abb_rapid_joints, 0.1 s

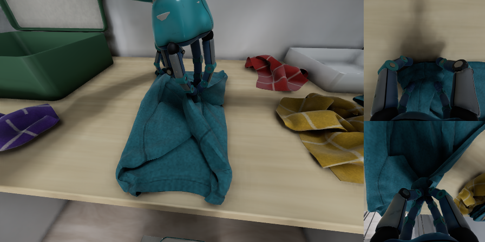R joints 92 14 -79 88 -92 99 23, 383 4 887, 2 -26 -97, -35 -91 24, 5, tips 0 -10 122, 9 0 123, 0 9 124, -9 0 123. L joints 78 13 -60 37 -116 74 -7, 650 91 822, 23 -4 -97, 69 -70 19, 64, tips 0 39 123, 38 0 123, 0 -39 123, -39 0 123. Torso joints 401. Base. Head 5 42. Camera 161 7 999, 74 7 -67, 9 -100 0
T_ROB_R: MoveAbsJ [91.9,13.9,-79.2,88.2,-92.1,98.8,22.6], vmax, fine, tool0;
T_ROB_R: g_MoveTo 4.8;
T_ROB_R: Set_thumb [0.0,-9.5,122.1];
T_ROB_R: Set_index [9.0,0.0,123.4];
T_ROB_R: Set_middle [0.0,8.7,123.9];
T_ROB_R: Set_ring [-8.6,0.0,123.3];
T_ROB_L: MoveAbsJ [78.3,13.1,-60.3,37.0,-115.6,73.8,-7.3], vmax, fine, tool0;
T_ROB_L: g_MoveTo 64.3;
T_ROB_L: Set_thumb [0.0,39.0,122.8];
T_ROB_L: Set_index [38.4,0.0,123.1];
T_ROB_L: Set_middle [0.0,-38.7,123.0];
T_ROB_L: Set_ring [-38.5,0.0,123.2];
Set_torso [401.0];
Set_base [0.0,0.0,0.0];
Set_head [5.1,41.9];

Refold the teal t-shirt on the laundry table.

T_ROB_R: MoveAbsJ [92.0,9.6,-80.6,83.4,-92.8,98.8,22.0], vmax, fine, tool0;
T_ROB_R: g_MoveTo 0.0;
T_ROB_R: Set_thumb [0.0,15.8,102.8];
T_ROB_R: Set_index [-28.9,0.0,88.4];
T_ROB_R: Set_middle [0.0,-30.1,87.1];
T_ROB_R: Set_ring [28.0,0.0,88.6];
T_ROB_L: MoveAbsJ [78.3,13.1,-60.3,36.9,-115.6,73.7,-7.3], vmax, fine, tool0;
T_ROB_L: g_MoveTo 64.8;
T_ROB_L: Set_thumb [0.0,39.1,122.8];
T_ROB_L: Set_index [38.6,0.0,123.0];
T_ROB_L: Set_middle [0.0,-38.9,122.8];
T_ROB_L: Set_ring [-38.4,0.0,123.3];
Set_base [0.1,0.0,0.0];
Set_head [5.0,41.8];
